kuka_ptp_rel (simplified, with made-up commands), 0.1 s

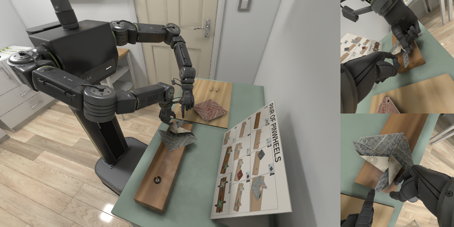R joints 79 -1 -109 81 -99 70 -1, 437 121 839, 4 60 -80, -5 -80 -60, 11, tips 12 23 105, 13 56 106, 5 37 62, -8 34 56, -18 33 50. L joints 70 63 -100 105 91 -29 -28, 465 207 850, 2 -3 -100, -49 87 -3, 0, tips 27 -66 80, 24 -92 102, 5 -34 54, -8 -31 49, -18 -31 46. Torso joints 751. Base. Camera 782 -376 1438, -43 60 -67, 84 54 -6

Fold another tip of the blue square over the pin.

R: PTP_REL {A1 0.73, A2 3.61, A3 -0.88, A4 5.86, A5 -1.52, A6 -0.39, A7 1.54}
R: GRIP(10.7)
L: PTP_REL {A1 0.06, A2 -0.19, A3 -0.05, A4 0.09, A5 -0.43, A6 0.00, A7 0.56}
